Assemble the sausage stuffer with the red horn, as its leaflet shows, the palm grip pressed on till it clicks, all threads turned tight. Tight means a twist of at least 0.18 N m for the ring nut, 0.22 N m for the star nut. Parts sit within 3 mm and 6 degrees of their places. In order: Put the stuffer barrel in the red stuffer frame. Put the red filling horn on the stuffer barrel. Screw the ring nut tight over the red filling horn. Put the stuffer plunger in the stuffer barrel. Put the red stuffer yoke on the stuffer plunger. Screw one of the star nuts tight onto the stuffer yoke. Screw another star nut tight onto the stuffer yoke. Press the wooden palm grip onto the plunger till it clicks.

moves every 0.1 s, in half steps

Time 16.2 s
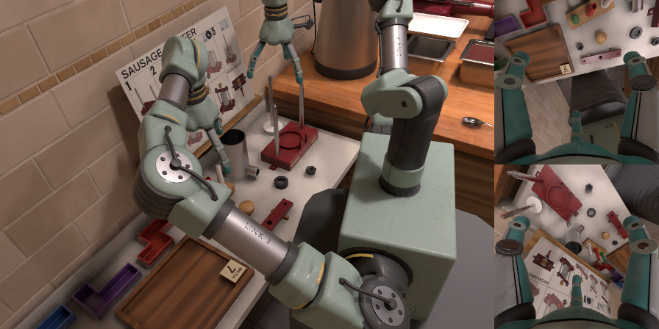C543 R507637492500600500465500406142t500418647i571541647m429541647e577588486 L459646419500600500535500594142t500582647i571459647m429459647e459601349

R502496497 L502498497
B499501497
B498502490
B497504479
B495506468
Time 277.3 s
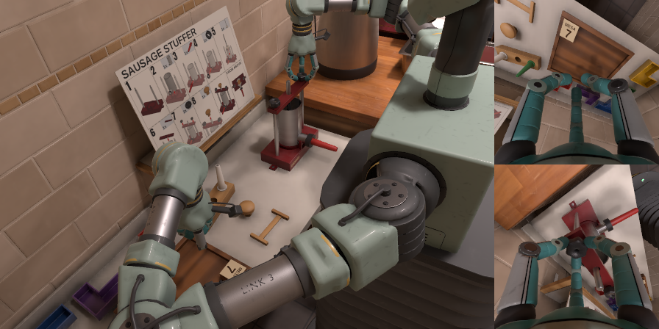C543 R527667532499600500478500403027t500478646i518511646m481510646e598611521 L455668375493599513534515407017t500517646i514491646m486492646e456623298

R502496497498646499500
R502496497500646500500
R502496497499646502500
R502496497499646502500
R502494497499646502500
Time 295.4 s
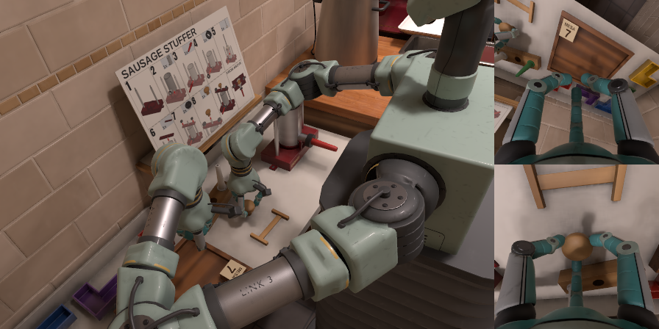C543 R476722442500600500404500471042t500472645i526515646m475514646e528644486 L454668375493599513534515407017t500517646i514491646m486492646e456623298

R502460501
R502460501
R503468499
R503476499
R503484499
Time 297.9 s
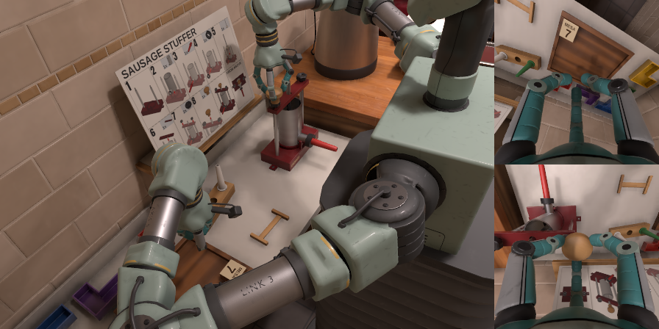C543 R504653494506600496408504460042t500472645i526515646m475514646e567599515 L455668375493599513534515407017t500517646i514491646m486492646e456623298

R560460615507512507500
R554472603506512506500
R545480588506510506500
R533486563
R523490544505504503500
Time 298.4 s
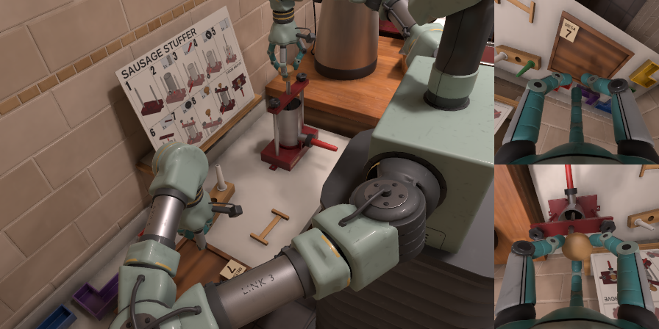C543 R513648512502600498406501467042t500472645i526515646m475514646e582599518 L455668375493599513534515407017t500517646i514491646m486492646e456623298

R514494526
R507496514
R504496505
R503496499500502500500
hold
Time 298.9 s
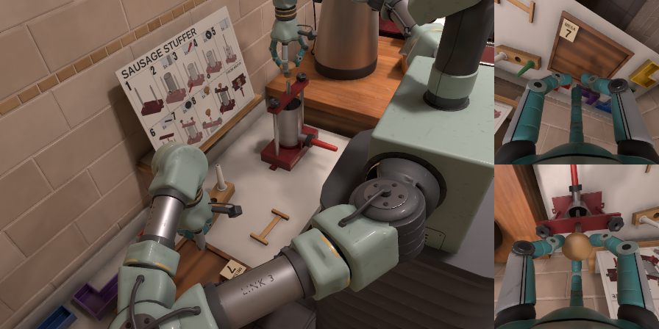C543 R515648516501600500405501468042t500472645i526515646m475514646e584600519 L455668375493599513534515407017t500517646i514491646m486492646e456623298

hold
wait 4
R501498496
hold
hold
Ri462479474m538480475
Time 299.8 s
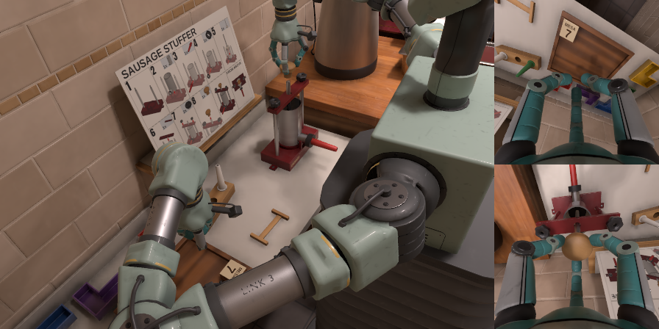C543 R515648516501600500405501469042t500472645i526515646m475514646e584600519 L455668375493599513534515407017t500517646i514491646m486492646e456623298

hold
R503498499
R504506498
R502516497501500503500
R503522495
R504522498
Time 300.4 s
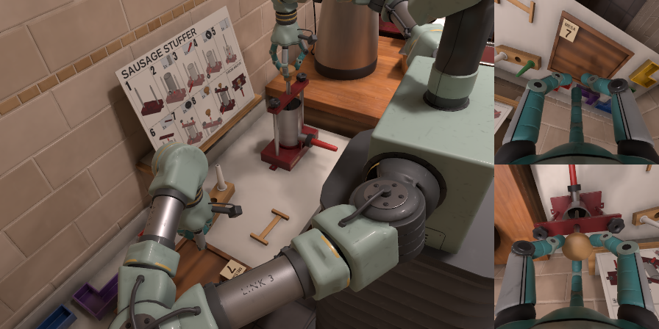C543 R515650516500600500405500468042t500472645i526515646m475515646e585601519 L455668375493599513534515407017t500517646i514491646m486492646e456623298

R504518498
R503518499
R501512498
R501508498
hold
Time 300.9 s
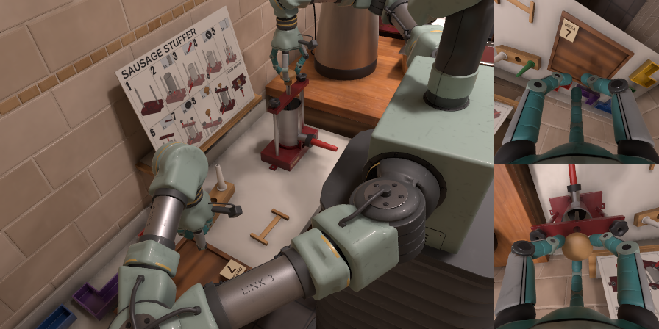C543 R515655516500600500405500469042t500472645i526515646m475515646e585604519 L455668375493599513534515407017t500517646i514491646m486492646e456623298

hold
hold
R502504497
R502512497
R501518498
R503518499
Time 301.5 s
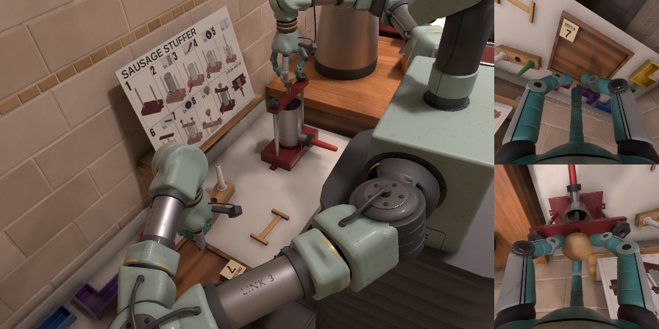C543 R515657516500600500405500468042t500472645i526515645m475515645e585605520 L455668375493599513534515407017t500517646i514491646m486492646e456623298

R503518499
R503524499
R503526499500500500500
R502526501i463478475m537478475
hold
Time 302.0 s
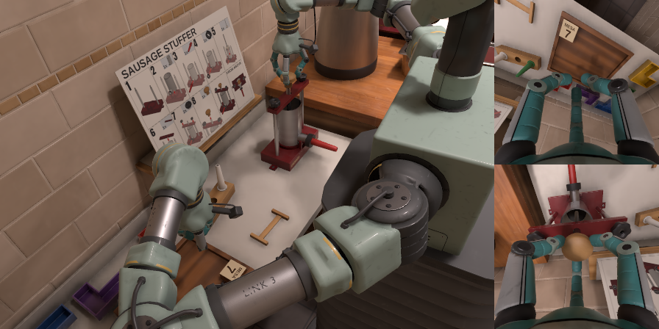C543 R515657515498600501405499469042t500472645i526515645m475515645e586606520 L455668374493599513534515407017t500517646i514491646m486492646e456623298

hold
R503514499
R503504499
R503496499
R503490499
R503488499
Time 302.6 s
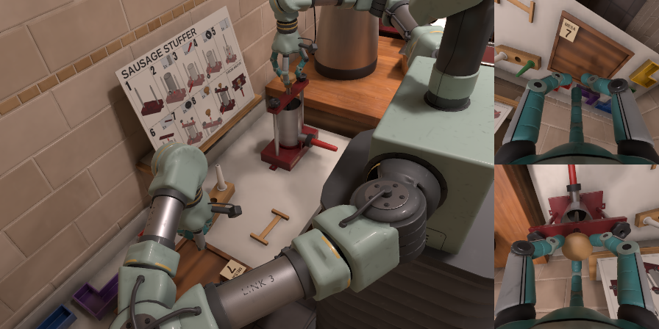C543 R515657516500600500405500468042t500472645i526515645m475514645e586605520 L454668375493599513534515407017t500517646i514491646m486492646e456623298

R503486499
hold
hold
hold
hold
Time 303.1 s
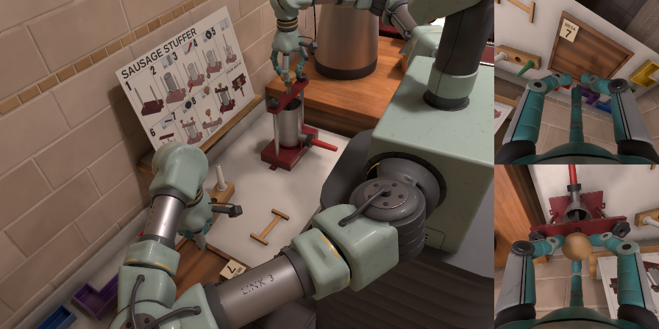C543 R515656516499600500405499469042t500472645i526515645m475514645e586604520 L455668375493599513534515407017t500517646i514491646m486492646e456623298

hold
R499500497
R499508497
hold
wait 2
R503500499t500523490i470483484m529483484
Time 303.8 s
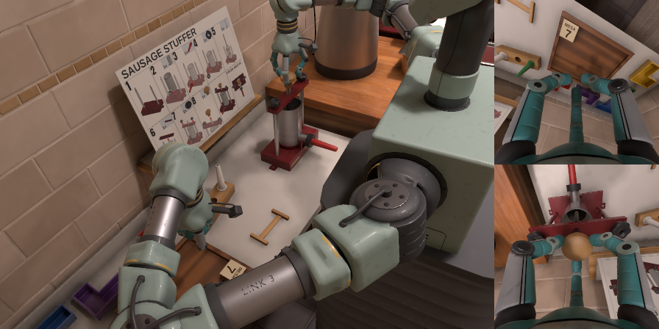C543 R515657516499600500405499469042t500472645i526515645m475514646e586605520 L455668375493599513534515407017t500517646i514491646m486492646e456623298

R503498499t500508497i489494496m511494496
Rt500499500i501500500m499500500
R503494499t500498500i501501500m499501500
R503480499t500497500i502501500m498501500
R503460499t500497500i502502500m497502500
R502438497t500493500i505503500m494504500
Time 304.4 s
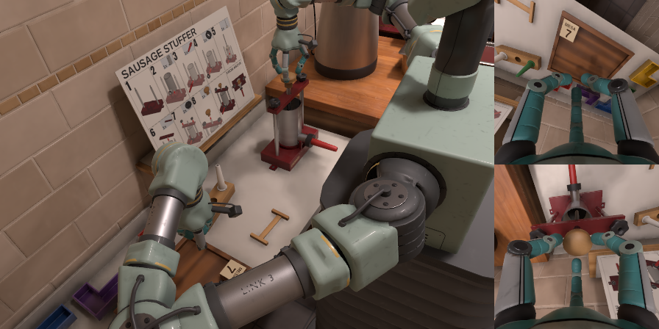C543 R515653516499600500405499469051t500467645i529517646m472516646e586604520 L455668375493599513534515407017t500517646i514491646m486492646e456623298

R502430497t500494501
R502436497i503502501
R502452497
R501468498m499500501
R501482498
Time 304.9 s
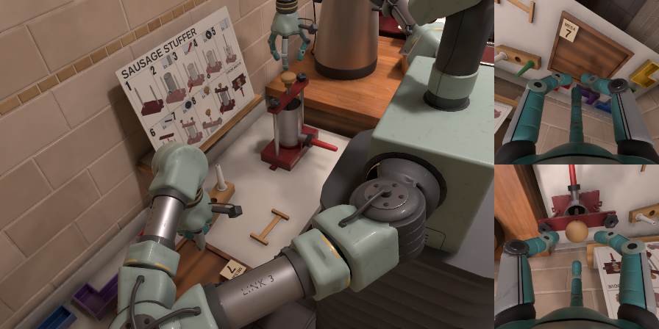C543 R515642516499600500405499469061t500461646i533519647m467519646e585597518 L455668375493599513534515407017t500517646i514491646m486492646e456623298

hold
hold
hold
hold
hold
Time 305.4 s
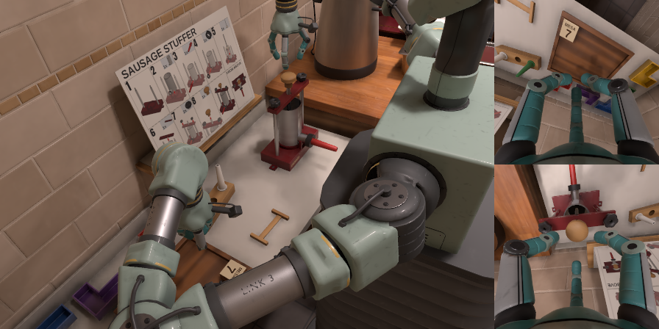C543 R515642516499600500405499469061t500461646i533519647m467519647e585596518 L455668375493599513534515407017t500517646i514491646m486492646e456623298

hold
hold
hold
hold
hold
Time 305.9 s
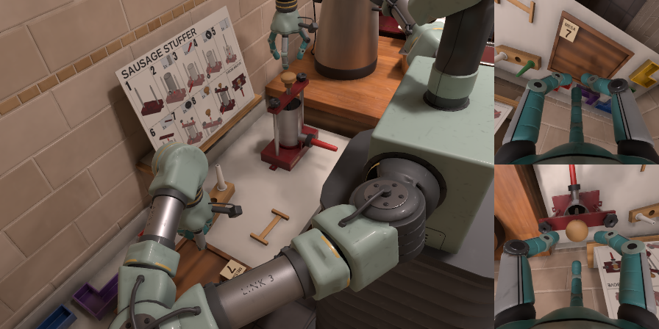C543 R515642516499600500405499469061t500461646i533519647m467519647e585596518 L455668375493599513534515407017t500517646i514491646m486492646e456623298

done
